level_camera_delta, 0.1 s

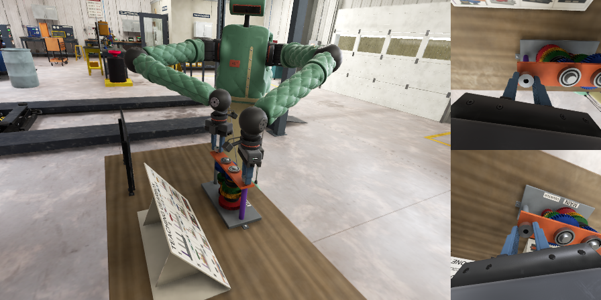R -7 442 937, 0 100 0, 82 0 -58, 29. L 100 443 710, 0 100 0, -22 0 97, 29. Base. Camera 1395, 3 43 90, 100 -6 0

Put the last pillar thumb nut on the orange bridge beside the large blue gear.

R500504500501506500489 L500503500500506500488 B500500500
